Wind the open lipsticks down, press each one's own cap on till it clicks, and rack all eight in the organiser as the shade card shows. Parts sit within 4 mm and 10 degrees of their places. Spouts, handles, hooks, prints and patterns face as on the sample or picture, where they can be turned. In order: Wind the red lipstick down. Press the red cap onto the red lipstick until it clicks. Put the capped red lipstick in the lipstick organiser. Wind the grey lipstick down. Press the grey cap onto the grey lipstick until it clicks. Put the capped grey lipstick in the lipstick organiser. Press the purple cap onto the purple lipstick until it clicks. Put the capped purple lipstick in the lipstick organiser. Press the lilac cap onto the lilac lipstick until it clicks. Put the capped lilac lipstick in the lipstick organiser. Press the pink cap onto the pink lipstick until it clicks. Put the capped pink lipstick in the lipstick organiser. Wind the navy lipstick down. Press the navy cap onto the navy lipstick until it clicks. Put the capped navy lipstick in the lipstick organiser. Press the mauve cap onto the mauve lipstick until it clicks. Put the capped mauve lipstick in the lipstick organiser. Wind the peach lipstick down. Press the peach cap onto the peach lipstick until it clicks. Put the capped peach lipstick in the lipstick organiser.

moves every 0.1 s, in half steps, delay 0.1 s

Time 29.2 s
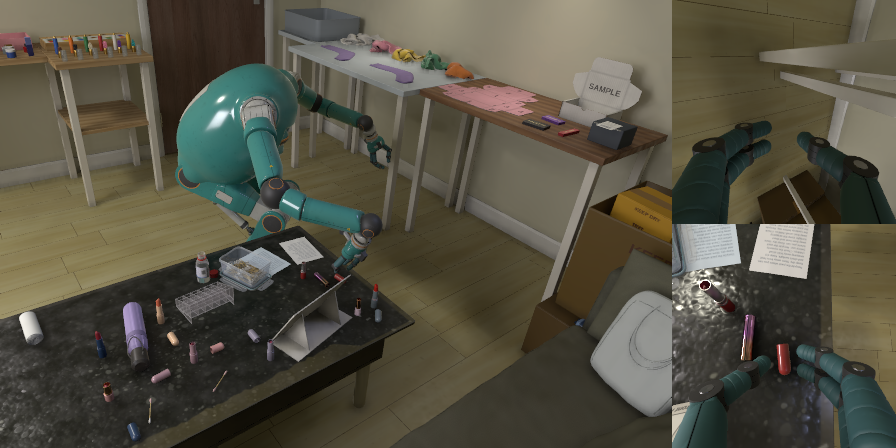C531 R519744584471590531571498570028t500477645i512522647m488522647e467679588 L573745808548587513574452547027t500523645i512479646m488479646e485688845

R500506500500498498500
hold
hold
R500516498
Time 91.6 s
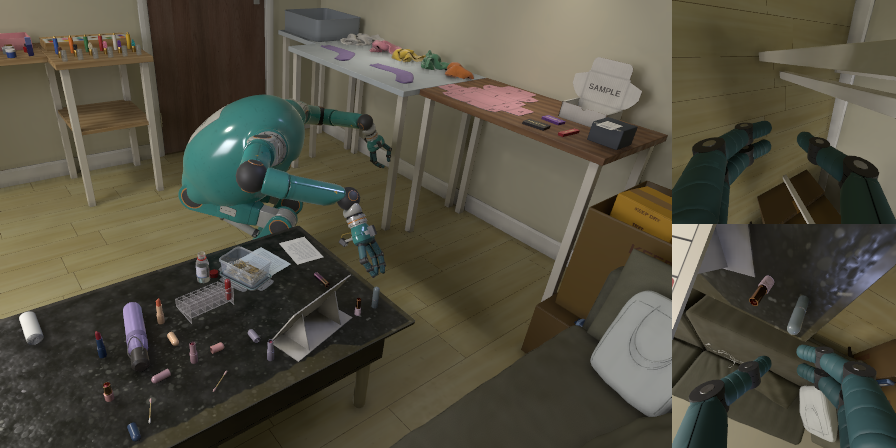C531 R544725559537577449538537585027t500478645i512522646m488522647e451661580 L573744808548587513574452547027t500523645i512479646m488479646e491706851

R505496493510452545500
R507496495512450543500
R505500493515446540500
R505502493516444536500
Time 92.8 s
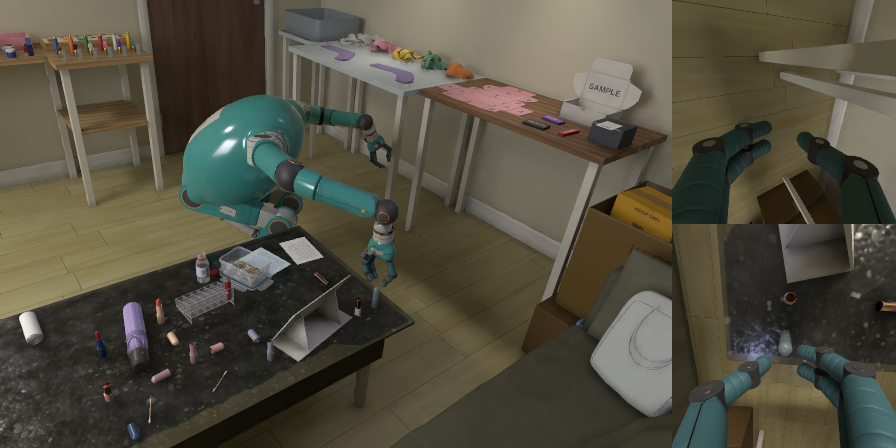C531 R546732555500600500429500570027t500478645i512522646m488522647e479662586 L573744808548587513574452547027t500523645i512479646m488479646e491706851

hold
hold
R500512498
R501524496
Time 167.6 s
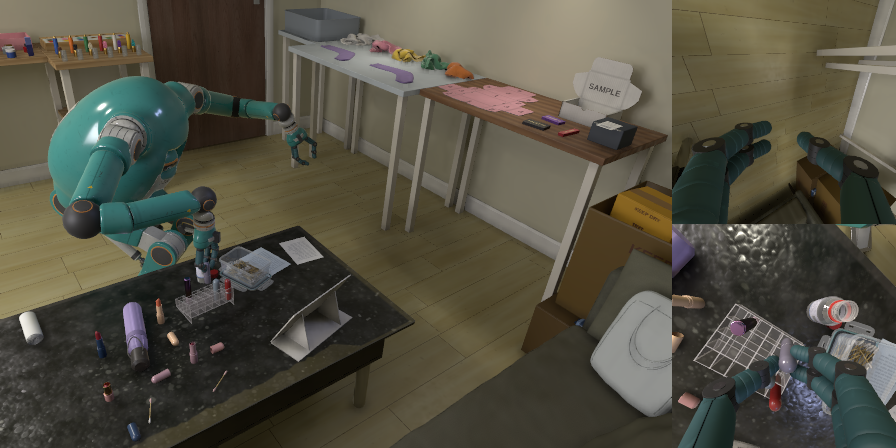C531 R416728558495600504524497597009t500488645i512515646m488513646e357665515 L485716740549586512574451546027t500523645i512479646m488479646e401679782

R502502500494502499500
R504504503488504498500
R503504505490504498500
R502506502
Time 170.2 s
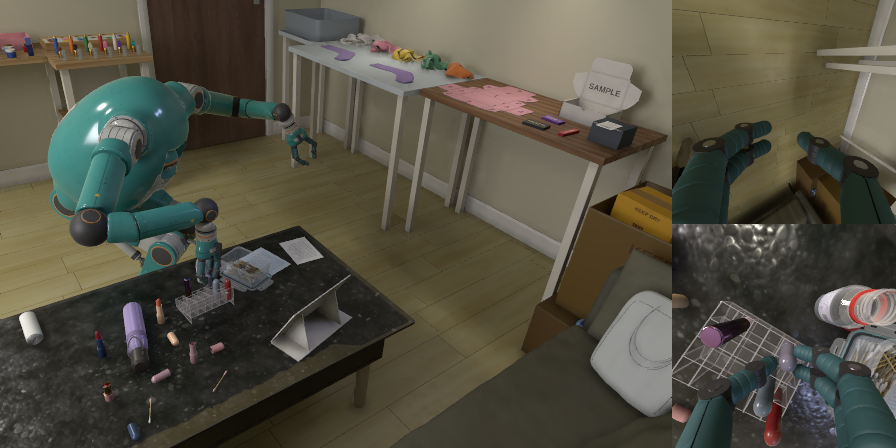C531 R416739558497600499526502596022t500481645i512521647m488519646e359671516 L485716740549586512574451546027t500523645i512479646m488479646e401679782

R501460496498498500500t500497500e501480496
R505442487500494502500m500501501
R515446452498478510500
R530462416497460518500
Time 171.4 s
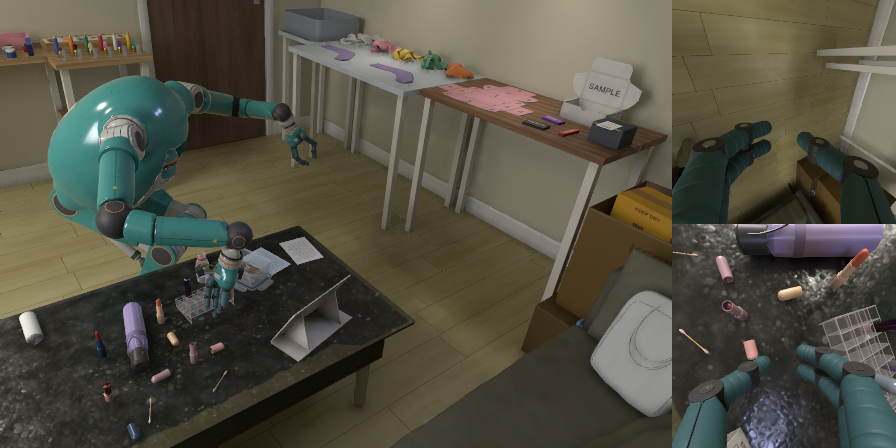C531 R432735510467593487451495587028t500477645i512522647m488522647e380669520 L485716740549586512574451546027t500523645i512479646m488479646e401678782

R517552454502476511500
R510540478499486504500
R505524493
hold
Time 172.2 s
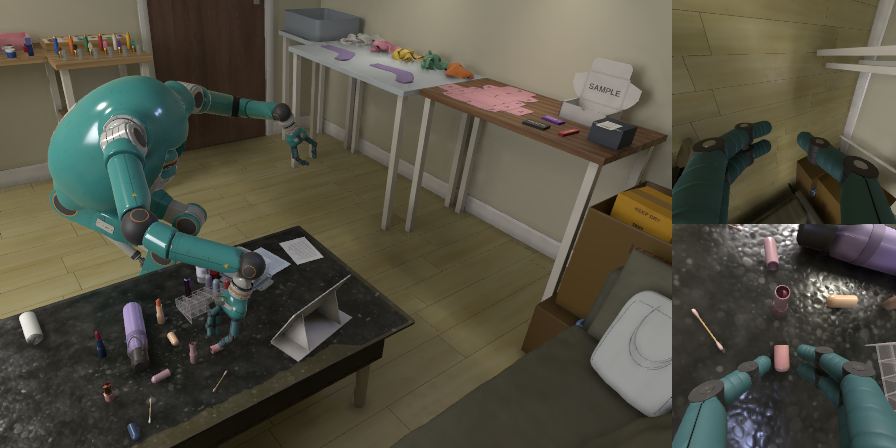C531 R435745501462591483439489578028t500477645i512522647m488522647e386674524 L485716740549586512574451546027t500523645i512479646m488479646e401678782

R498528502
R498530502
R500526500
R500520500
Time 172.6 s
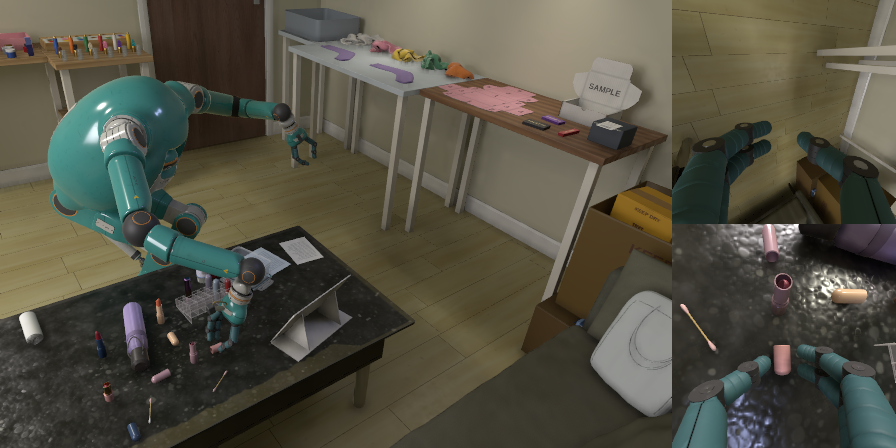C531 R434751501462591483439489578028t500477645i512522647m488522647e387677525 L485716740549586512574451546027t500523645i512479646m488479646e401678782

R500514500
R500510500
hold
hold
Rt500503501i500496500m500495500
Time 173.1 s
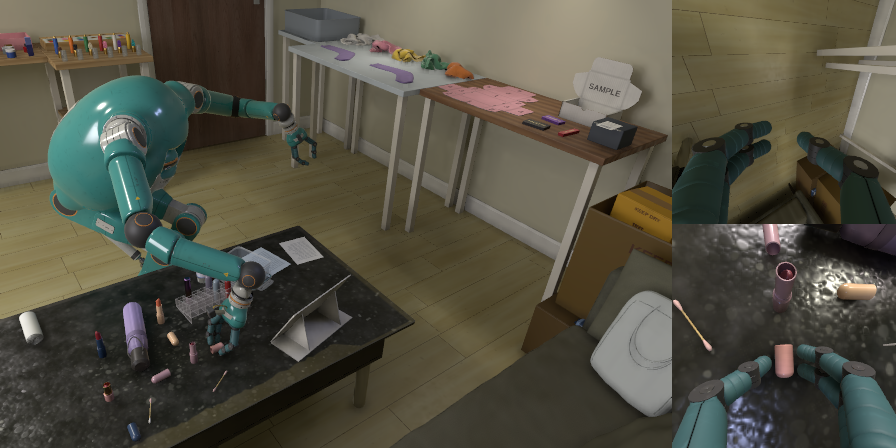C531 R434753500462591483439489579027t500478645i512522647m488522647e388678526 L485716740549586512574451546027t500523645i512479646m488479646e401678782

R500500502i500495500m500494500
Rt500504501i500495500m500494500
Rt500505500i500495500m500494500
Rt500505500i500495500m500494500
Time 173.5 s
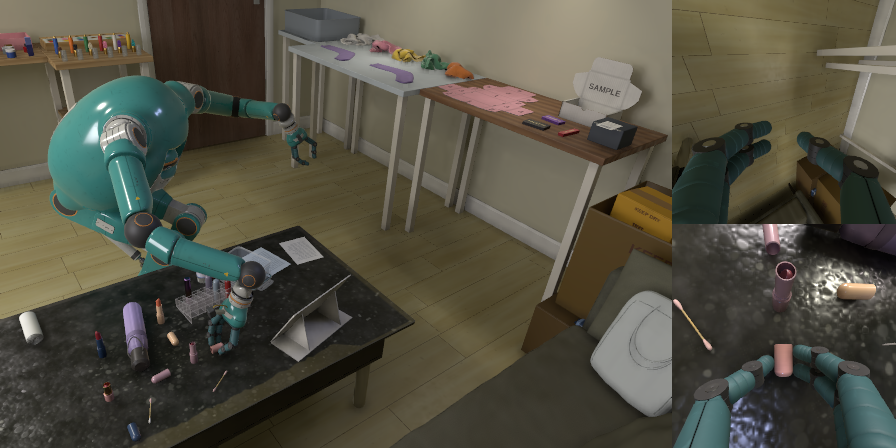C531 R434752501462591483439489578018t500482646i512516647m488516647e387678526 L485716740549586512574451546027t500523645i512479646m488479646e401678782

Rt500500499i500495500m500499499
Rt500504498i500498499m500496498
Rt500508497i500497498m500494497
Rt500512496i500495497m500492497
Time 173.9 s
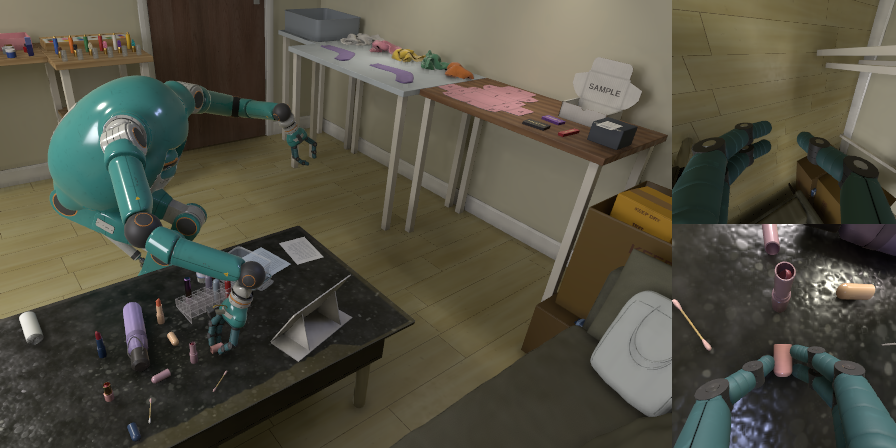C531 R434753501462591483439489578016t500482645i512515646m488515647e388678526 L485716740549586512574451546027t500523645i512479646m488479646e401678782

Ri500494497m500491497
Rt500507498i500496499m500494498
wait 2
R500498500
R500490500
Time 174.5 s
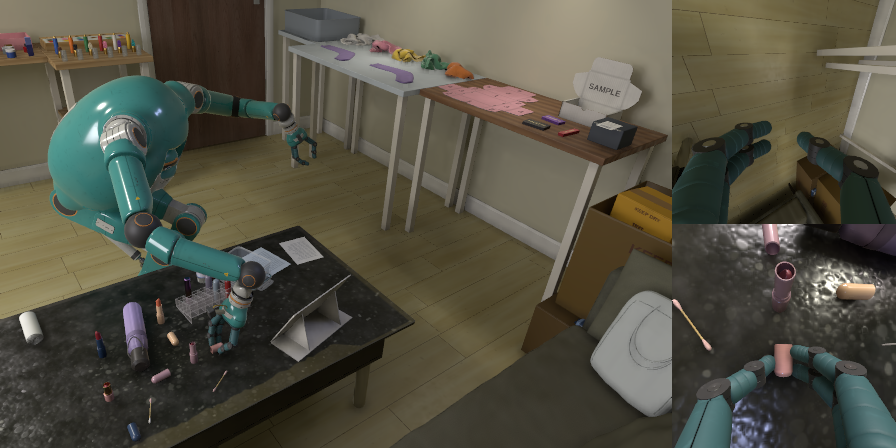C531 R434753501462591483439489578015t500483646i512515646m488515647e388678526 L485716740549586512574451546027t500523645i512479646m488479646e401678782

R498478498498502500500
R493448495494510499500
R484422487490522498500
R470420476478542496500
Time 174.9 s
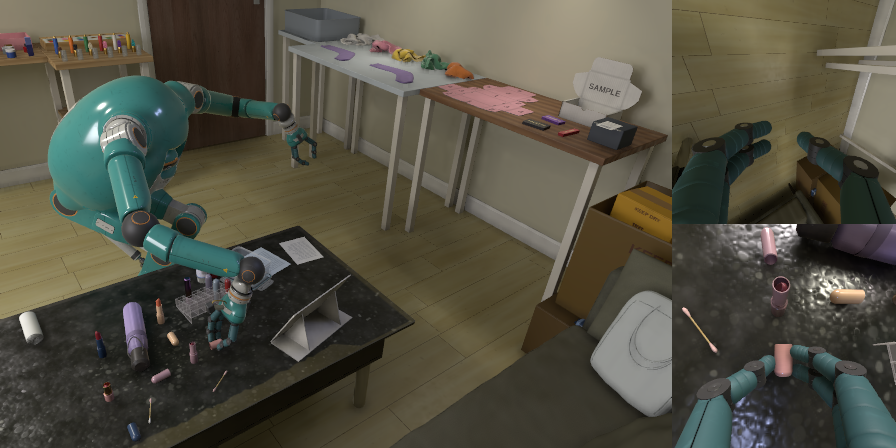C531 R433744500462591482443492582015t500483646i512515646m488515647e384672523 L485716740549586512574451546027t500523645i512479646m488479646e401678782

R457432467467562492500
R450448462461572490500
R448460462459574490500t500509497i500495498m500493498
R450470462460572488500t500510496i500494498m500492497
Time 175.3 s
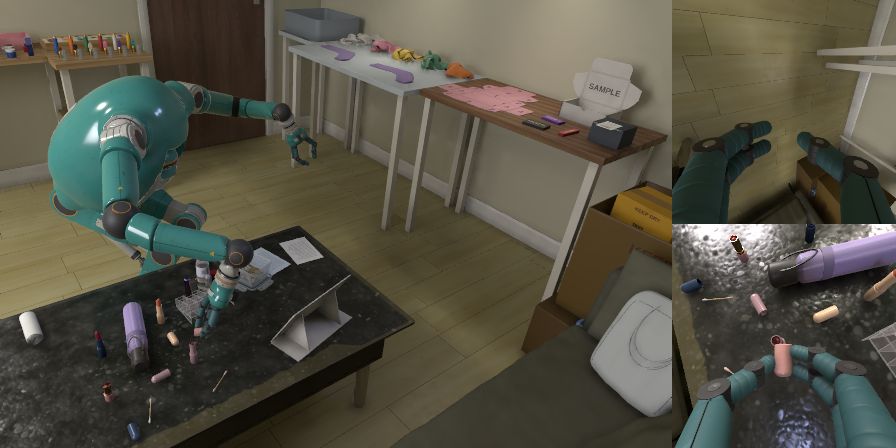C531 R424730493459588478486518597015t500483646i512515646m488515647e375664517 L485716740549586512574451546027t500523645i512479646m488479646e401678782

R450474462460570486500m500491497
R450478462460570486500
R450482462458570486500
R450486462456568483500
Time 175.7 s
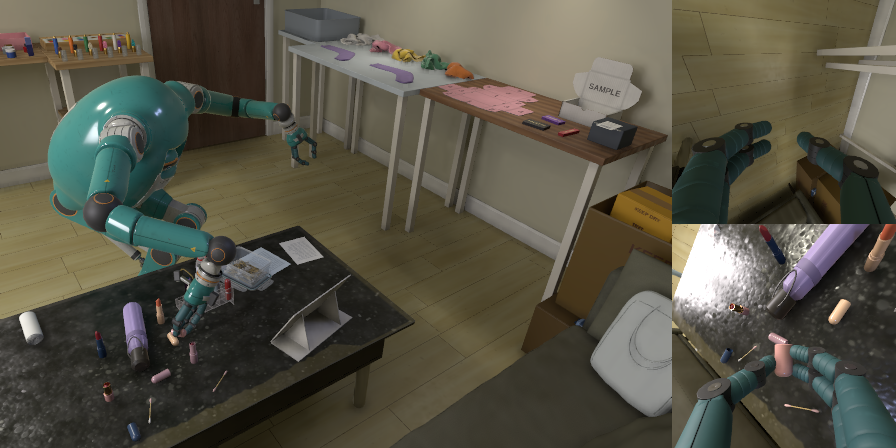C531 R413724484456585473539546580015t500484645i512515646m488515647e367657515 L485716740549586512574451546027t500523645i512479646m488479646e401678782

R450488462456568483500
R450490462457568481500
R450494462455568481500e474464497
R450496462455566481500
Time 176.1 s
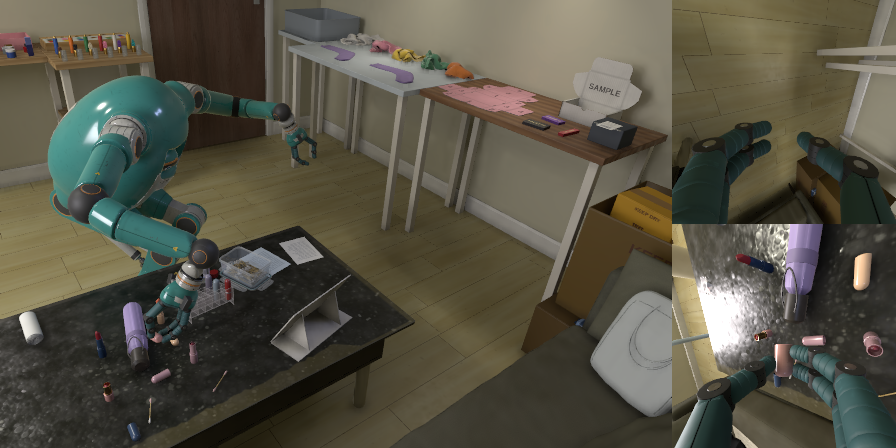C531 R402722476453582468576556532015t500484645i512514646m488515647e360650513 L485716740549586512574451546027t500523645i512479646m488479646e401678782

R450498462453564479500
R448504462454564477500
R450508462454564477500
R450514462452564476500
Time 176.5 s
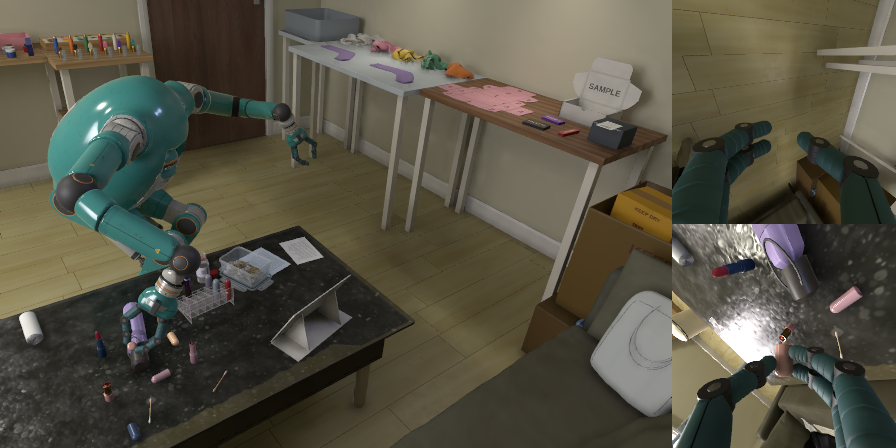C531 R390722467450578463586542473014t500484645i512513646m488515647e356645513 L485716740549586512574451546027t500523645i512479646m488479646e401678782

R450522462452562474500
R450536462452560474500
R455548467456554477500
R472550478470536484500
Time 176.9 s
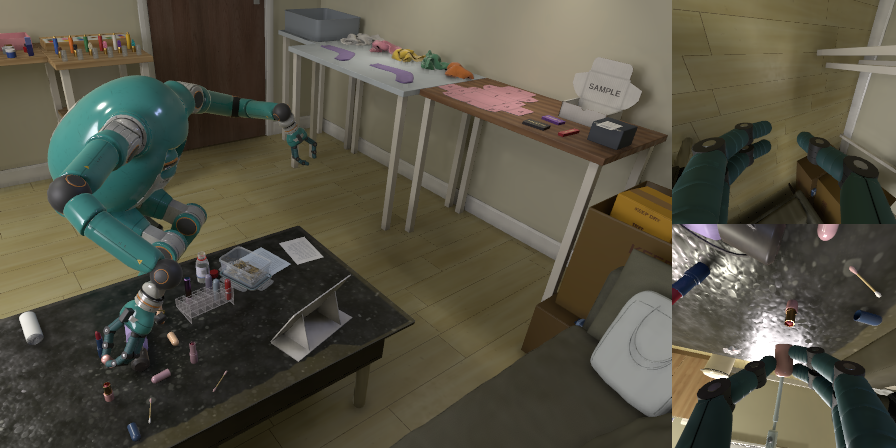C531 R379727459447574459568508427014t500484645i512513646m488515647e351652513 L485716740549586512574451546027t500523645i512479646m488479646e401678782

R487540491485516491500
R496524497
R498508500
hold
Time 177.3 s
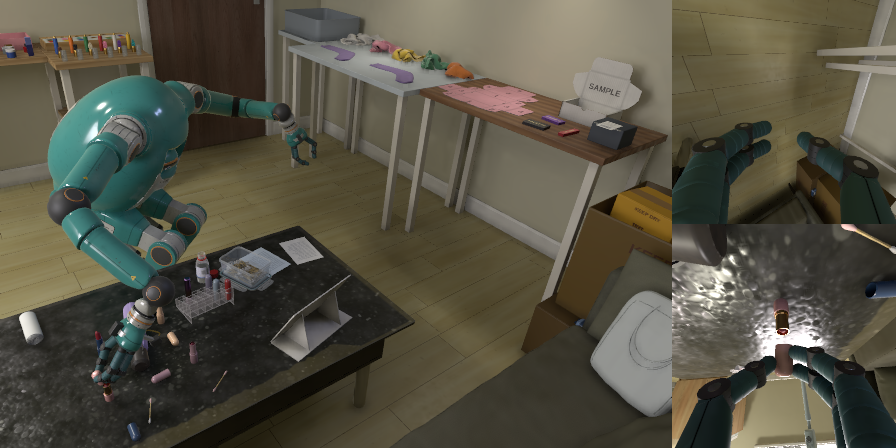C531 R377735457447573457559496419014t500484645i512513646m488515647e350657513 L485716740549586512574451546027t500523645i512479646m488479646e401678782

hold
hold
hold
R502508500505496505500
R506514501509494508500
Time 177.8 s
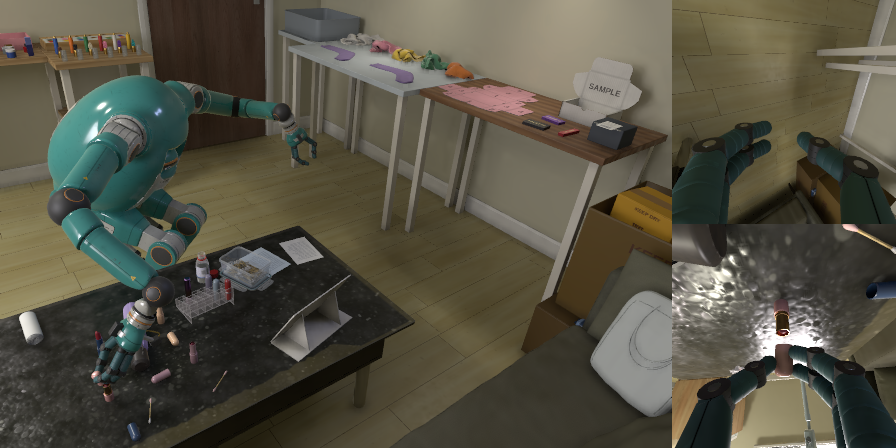C531 R376735457447573457559496420014t500484645i512513646m488515647e351657513 L485716740549586512574451546027t500523645i512479646m488479646e401678782

R506514501505496505500
R502510502
R504506503
R507502503
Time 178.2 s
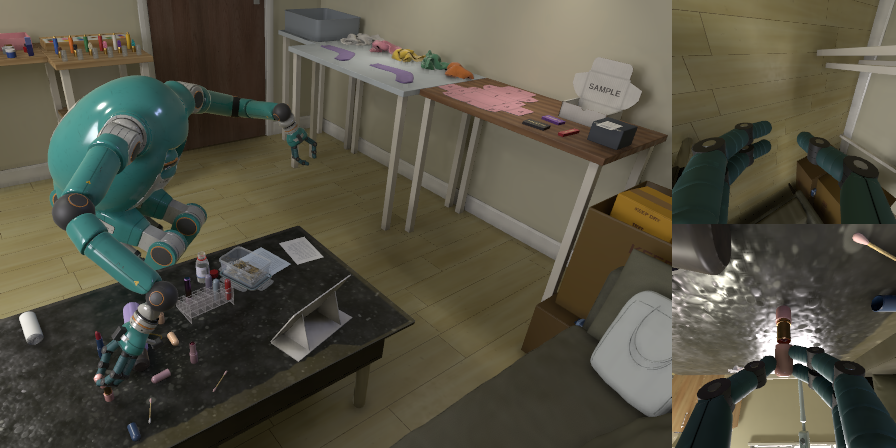C531 R377737457445572458561501421014t500484645i512513646m488515647e352660514 L485716740549586512574451546027t500523645i512479646m488479646e401678782

R506502503500500502500
R506502503499500504500
R506504503497500507500
R504506503494500511500
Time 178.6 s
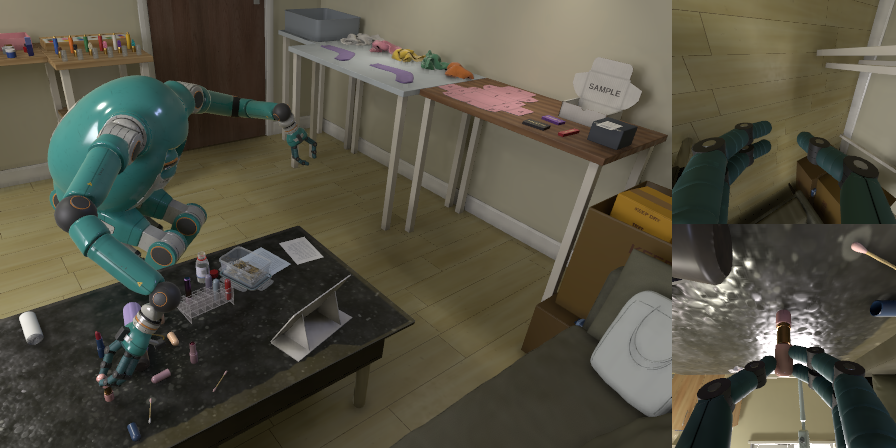C531 R379738458444571458561502421014t500484645i512513646m488515647e354663514 L485716740549586512574451546027t500523645i512479646m488479646e401678782

R502506502494500511500
R502504500494500511500
hold
hold
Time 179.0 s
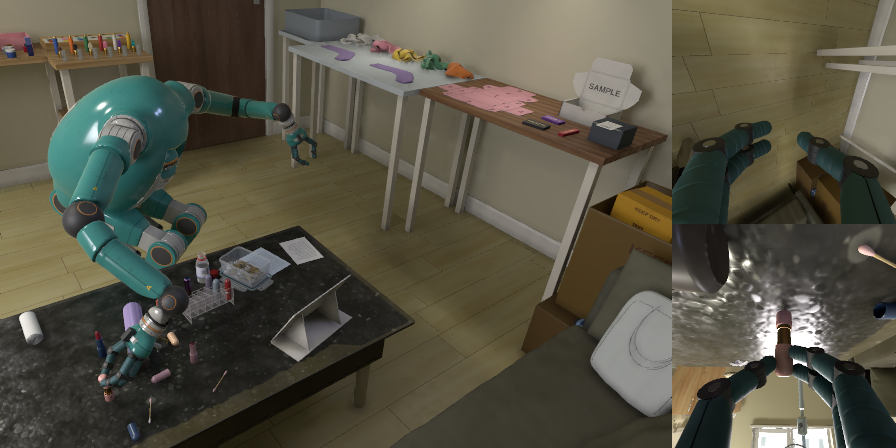C531 R379739458438564455561503421014t500484645i512513646m488515647e357667515 L485716740549586512574451546027t500523645i512479646m488479646e401678782

hold
R500500500
R500502500498500502500
R500508500494500511500
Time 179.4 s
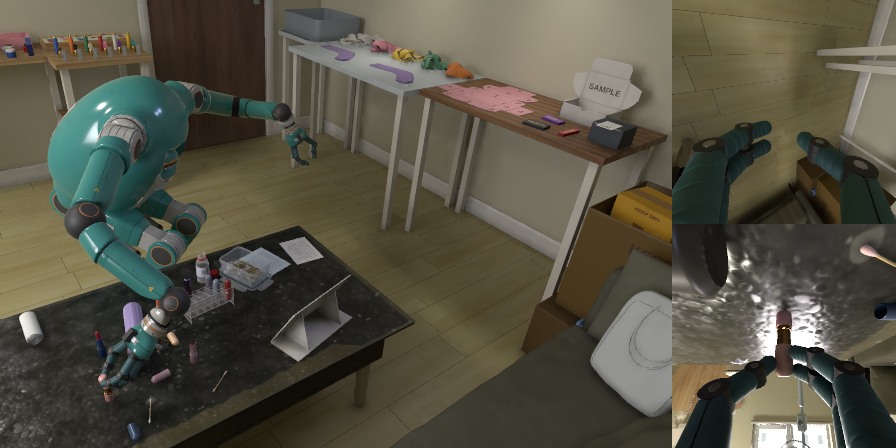C531 R379739458438564455561503421014t500484645i512513646m488515647e357667515 L485716740549586512574451546027t500523645i512479646m488479646e401678782

R502514502488500520500
R506520503488498522500
R506520503490498518500
R504518503494500511500
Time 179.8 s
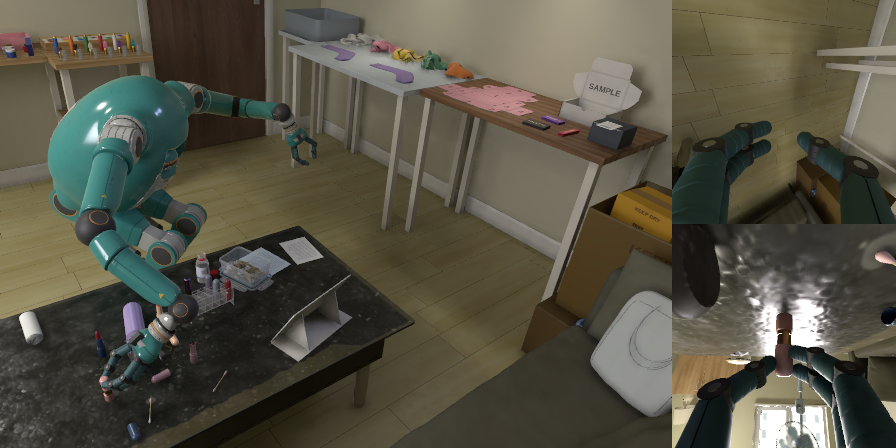C531 R379742458430551450561505421014t500484645i512513646m488515647e364676518 L485716740549586512574451546027t500523645i512479646m488479646e401678782

R502512500495500505500
R500506500
hold
hold
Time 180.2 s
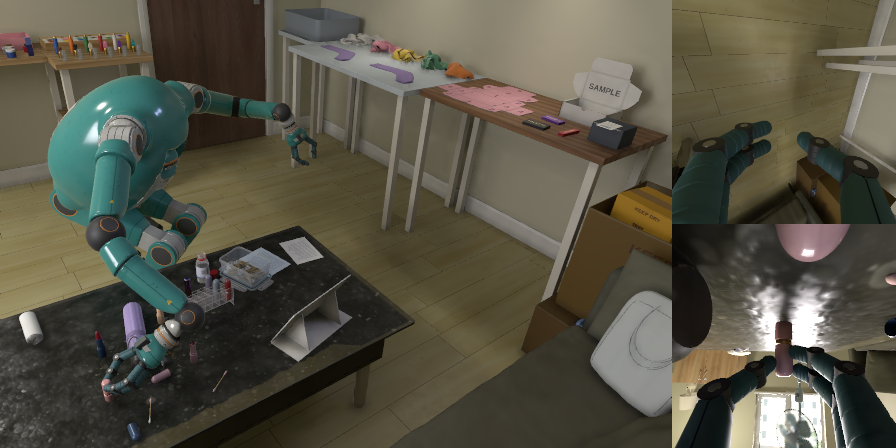C531 R379744458428547448560505421014t500484645i512513646m488515647e366678519 L485716740549586512574451546027t500523645i512479646m488479646e401678782

Rt500507498i500497499m500493498
R500498500t500502499i500499499m500497499
Rt500499500i500501500m500501500
Rt500498500i500502500m500502500
Rt500497500i500504500m500503500
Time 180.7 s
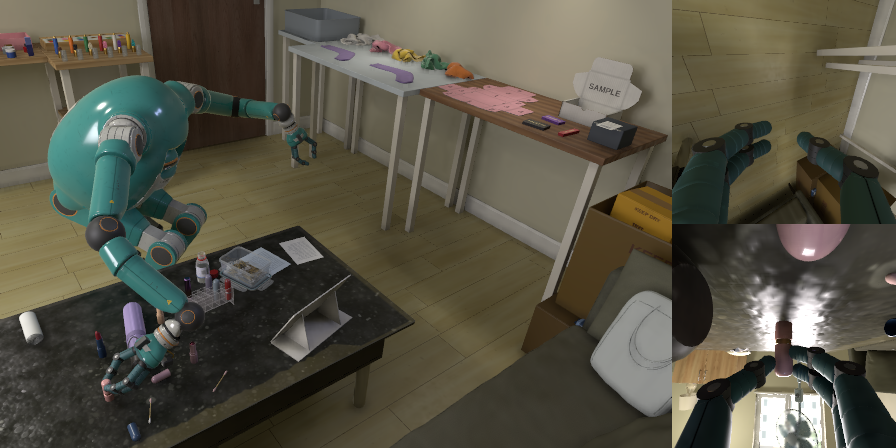C531 R379744458428547448561505421016t500482646i512514646m488517647e366678519 L485716740549586512574451546027t500523645i512479646m488479646e401678782

R500498500t500496500i500505500m500504500
R502490502i500506501m500504500
R505480505502500500500
R507458505507498497500t500499500
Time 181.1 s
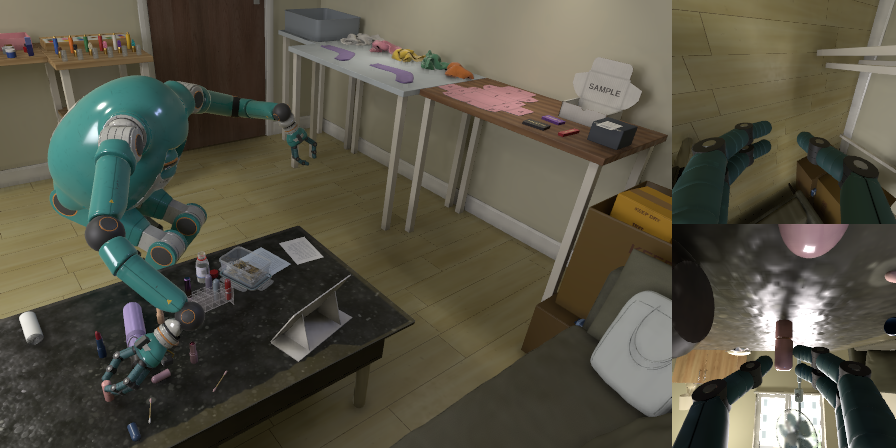C531 R380742459428547449560505421025t500478646i512519646m488521647e365676519 L485716740549586512574451546027t500523645i512479646m488479646e401678782

R507438503513494494500t500499500i500502500
R500442500531488490500
R493456497546482482500
R493470495547478480500
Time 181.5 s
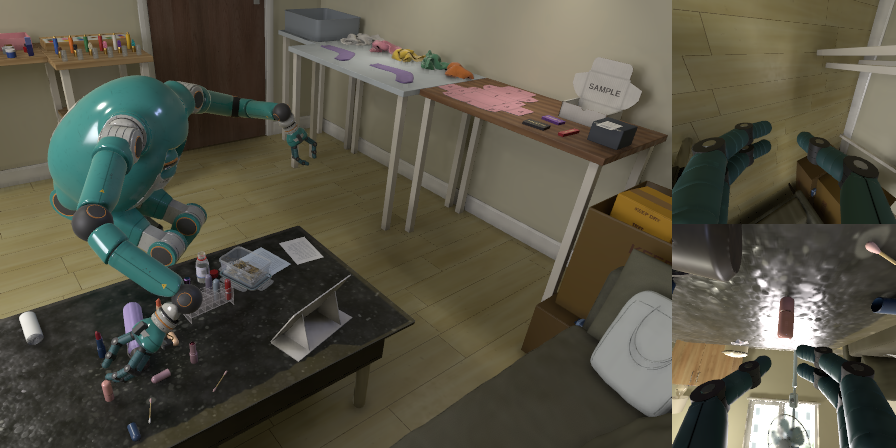C531 R381731459435560453566514427027t500477646i512522647m488522647e357660514 L485716740549586512574451546027t500523645i512479646m488479646e401678782

R495480495540480481500
R494490497532482484500
R494494497530480483500
R494496497532478482500
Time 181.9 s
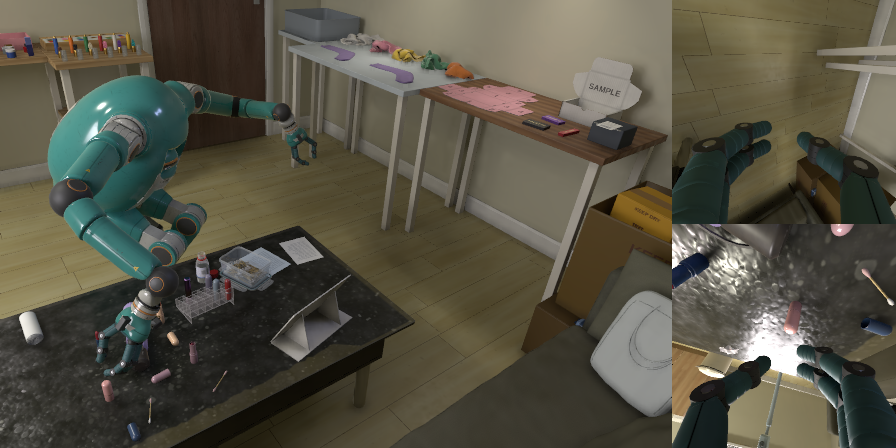C531 R380728459451579464579524444028t500477646i512522647m488522647e351646513 L485716740549586512574451546027t500523645i512479646m488479646e401678782

R491498494535474478500
R487500493538468473500
R485504491541460465500
R486514489538456462500
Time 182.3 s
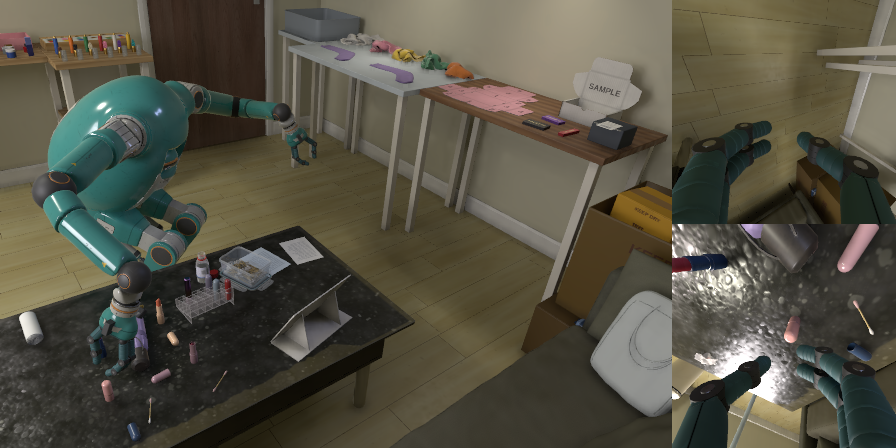C531 R379728458473594481593521470028t500477646i512522647m488522647e338649514 L485716740549586512574451546027t500523645i512479646m488479646e401678782

R487524491533458464500
R493532495524468472500
R496534497511482484500
R498524500505492493500
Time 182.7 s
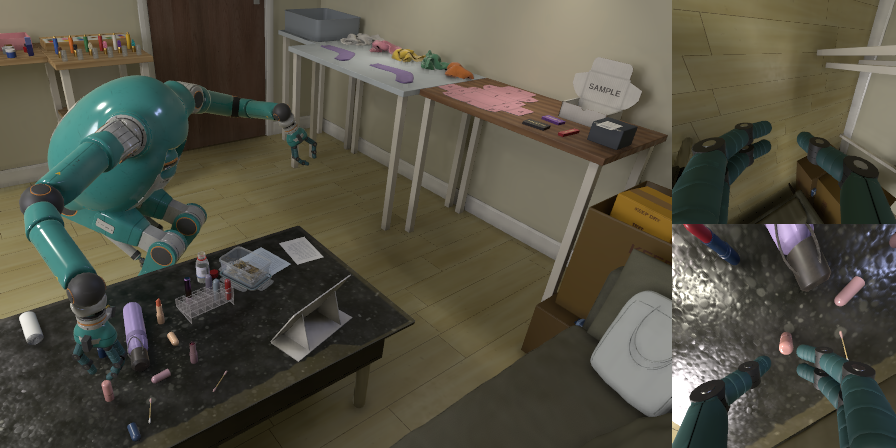C531 R376734457498600499600502498028t500477646i512522647m488522647e334658515 L485716740549586512574451546027t500523645i512479646m488479646e401678782

hold
R500502500500498500500
R500500500
hold
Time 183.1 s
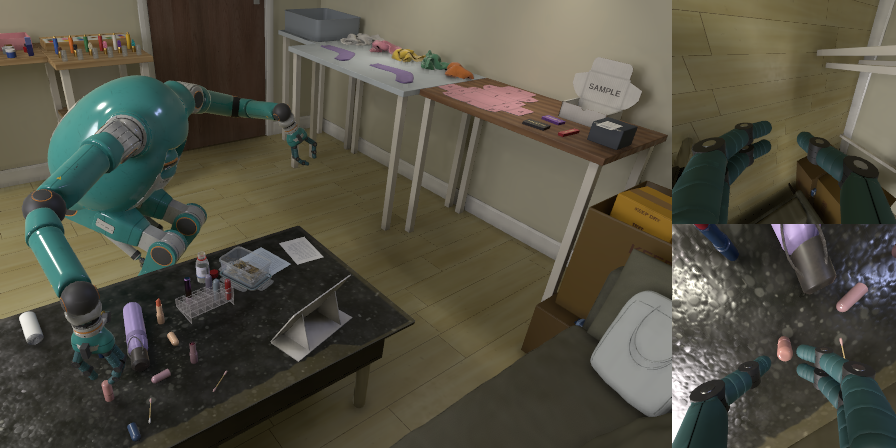C531 R376736457500600500600500501028t500477646i512522647m488522647e334659515 L485716740549586512574451546027t500523645i512479646m488479646e401678782

R500508500
R498518500
R498522498
R498520500
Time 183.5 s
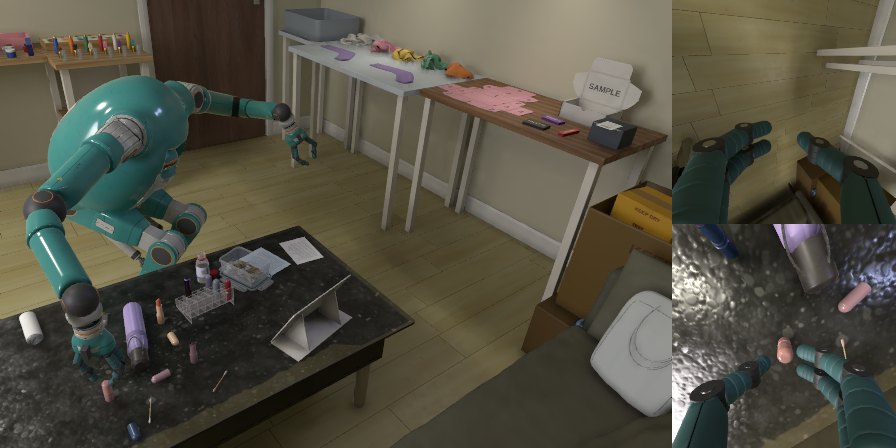C531 R376738457500600500600500501028t500477646i512522647m488522647e335661515 L485716740549586512574451546027t500523645i512479646m488479646e401678782

R500516500
R500512500
R500508500
R500506500
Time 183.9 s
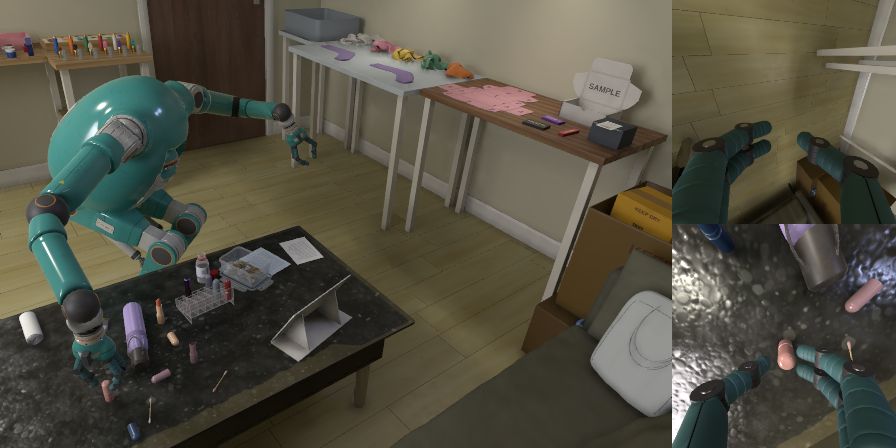C531 R376742457500600500600500501028t500477646i512522647m488522647e335663516 L485716740549586512574451546027t500523645i512479646m488479646e401678782

hold
hold
hold
R500498500t500505500i500495500m500494500
hold
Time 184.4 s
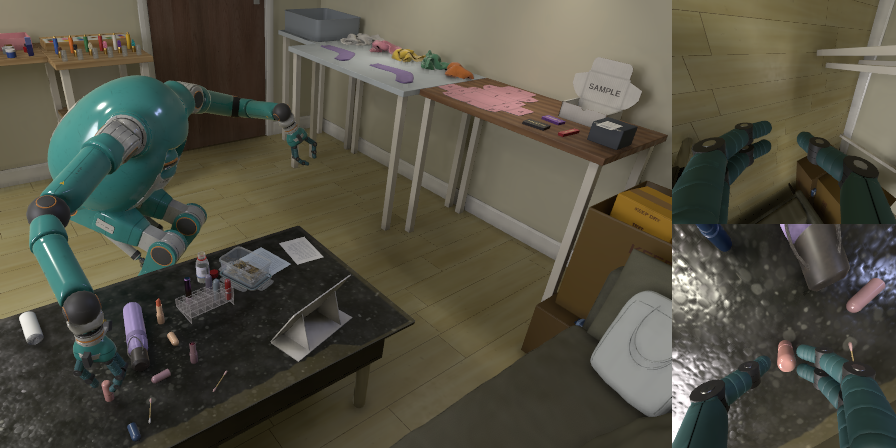C531 R376742457500600500600500501026t500478646i512521647m488521647e336663516 L485716740549586512574451546027t500523645i512479646m488479646e401678782

Rt500505500i500495500m500494499
Rt500505500i500495500m500494499
Rt500505500i500495500m500494500
R500502500t500505500i500495500
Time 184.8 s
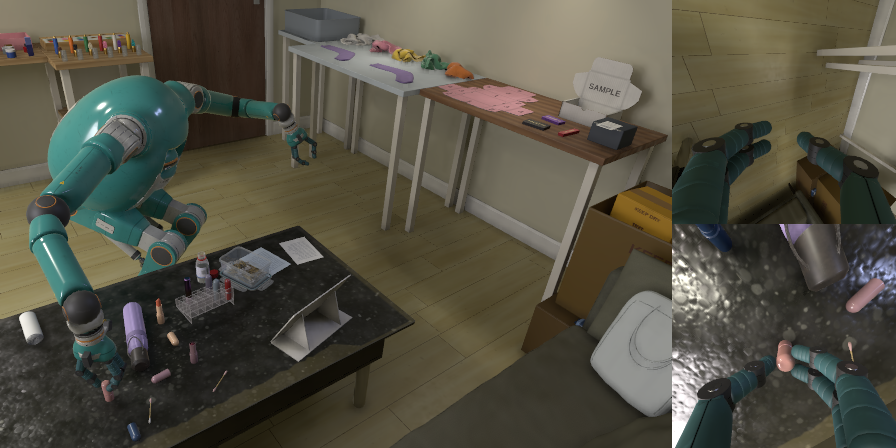C531 R376742457500600500600500501014t500484646i512515647m488514647e336663516 L485716740549586512574451546027t500523645i512479646m488479646e401678782

Rt500502499i500499499m500499499
Rt500512495i500492497m500491496
Rt500522489i500484493m500483492
Rt500528484i500479490m500478489
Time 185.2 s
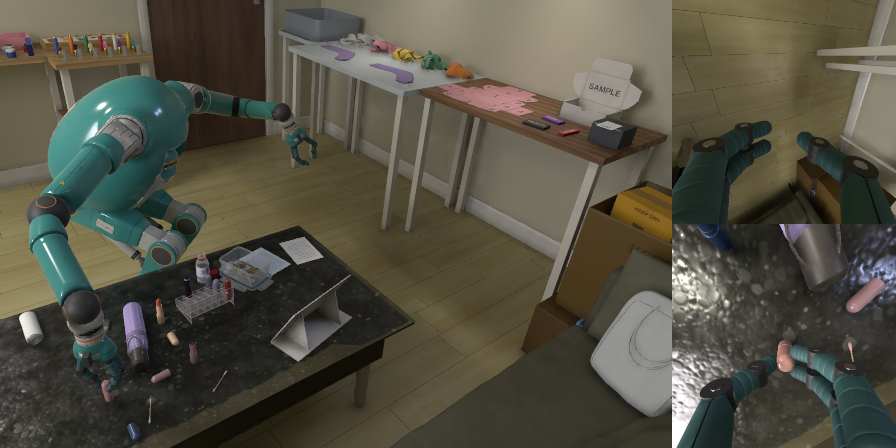C531 R376742457500600500600500501010t500486645i512514646m488513647e336663516 L485716740549586512574451546027t500523645i512479646m488479646e401678782

R500504500t500526485i500479490
R500508500i500478490m500477489
R500512500t500525486
R500516500
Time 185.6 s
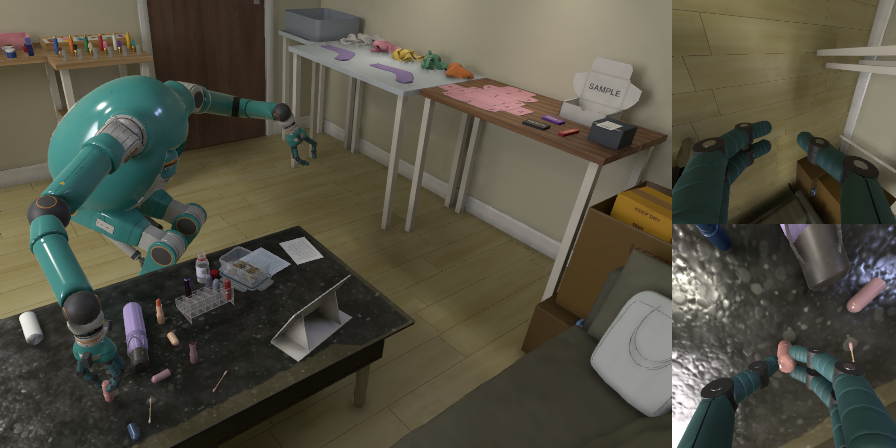C531 R376743457500600500600500501009t500488644i512513646m488513646e336664516 L485716741549586512574451546027t500523645i512479646m488479646e401678782

R500520500
R498524502
R496526501t500525486i500479491m500478490
R496528501
